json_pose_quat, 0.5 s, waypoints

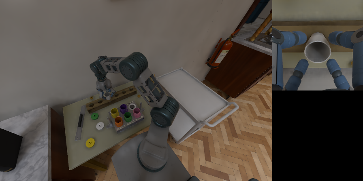R 573 69 111, 0 0 -100, 72 69 0, 58, tips 0 -39 157, 39 0 157, 0 38 158, -39 0 158. Base. Camera 8 125 753, 57 -32 -76, -49 -87 0
{"arm": {"position": [0.573, 0.069, 0.111], "rotation": [0.001, -0.391, -0.920, -0.001], "gripper": 0.058, "thumb": [0.000, -0.039, 0.157], "index": [0.039, 0.000, 0.157], "middle": [0.000, 0.038, 0.158], "ring": [-0.039, 0.000, 0.158]}, "base": [0.000, 0.000, 0.000]}

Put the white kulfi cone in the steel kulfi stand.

{"arm": {"position": [0.573, 0.069, 0.099], "gripper": 0.041, "thumb": [0.000, -0.031, 0.157], "index": [0.031, 0.000, 0.157], "middle": [0.000, 0.027, 0.158], "ring": [-0.030, 0.000, 0.157]}}
